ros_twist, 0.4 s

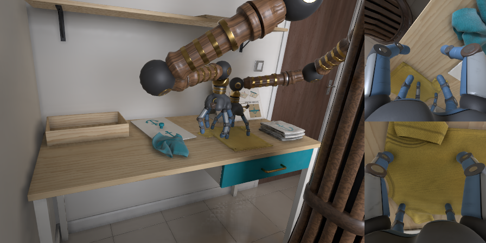R 635 -40 18, 0 0 -100, -71 71 0, 195, tips 0 -110 179, 109 0 179, 0 110 179, -110 0 179. L 445 208 120, 1 0 -100, 2 100 0, 110, tips 0 65 179, 65 0 179, 0 -64 179, -64 0 179. Base. Camera -416 814 498, 85 -42 -32, -42 -90 7

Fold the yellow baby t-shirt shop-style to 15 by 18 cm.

right_twist: {linear: {x: 0.001, y: -0.001, z: 0.030}, angular: {x: 0.00, y: 0.00, z: 0.00}}
right_gripper: {position: 0.195}
right_thumb: {thumb_x: 0.000, thumb_y: 0.000, thumb_z: 0.000}
right_index: {index_x: 0.002, index_y: 0.000, index_z: 0.000}
right_middle: {middle_x: 0.000, middle_y: 0.000, middle_z: 0.000}
right_ring: {ring_x: 0.000, ring_y: 0.000, ring_z: 0.000}
left_twist: {linear: {x: 0.000, y: 0.000, z: 0.000}, angular: {x: 0.00, y: 0.00, z: 0.00}}
left_gripper: {position: 0.111}
left_thumb: {thumb_x: 0.000, thumb_y: 0.000, thumb_z: 0.000}
left_index: {index_x: 0.000, index_y: 0.000, index_z: 0.000}
left_middle: {middle_x: 0.000, middle_y: 0.000, middle_z: 0.000}
left_ring: {ring_x: 0.000, ring_y: 0.000, ring_z: 0.000}
cmd_vel: {linear: {x: 0.000, y: 0.000}, angular: {z: 0.000}}
